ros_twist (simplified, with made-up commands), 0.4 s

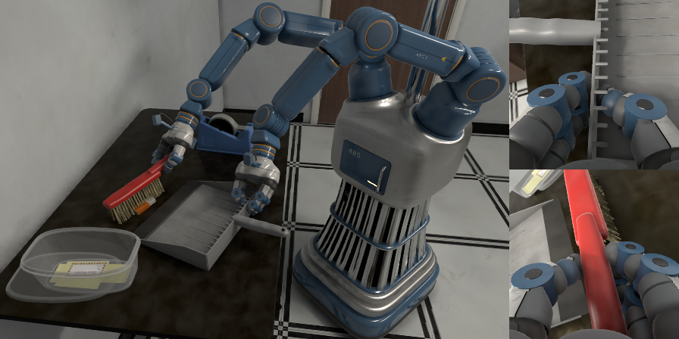R 740 -229 824, 73 34 -59, 7 -90 -44, 9, tips 0 -17 114, 16 18 116, -15 12 116. L 646 13 798, 64 42 -65, 51 -86 -5, 0, tips 0 11 114, 15 -8 118, -15 -8 118. Camera 1044 544 1359, -50 -65 -57, -79 61 0

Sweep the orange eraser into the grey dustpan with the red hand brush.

right_twist: {linear: {x: -0.006, y: 0.031, z: 0.010}, angular: {x: 0.00, y: -0.01, z: 0.48}}
right_gripper: {position: 0.000}
right_thumb: {thumb_x: 0.000, thumb_y: 0.000, thumb_z: 0.000}
right_index: {index_x: 0.001, index_y: -0.003, index_z: -0.003}
right_middle: {middle_x: 0.000, middle_y: 0.000, middle_z: 0.000}
left_twist: {linear: {x: 0.000, y: 0.000, z: 0.000}, angular: {x: 0.00, y: 0.00, z: 0.00}}
left_gripper: {position: 0.000}
left_thumb: {thumb_x: 0.000, thumb_y: 0.000, thumb_z: 0.000}
left_index: {index_x: 0.000, index_y: 0.000, index_z: 0.000}
left_middle: {middle_x: 0.000, middle_y: 0.000, middle_z: 0.000}
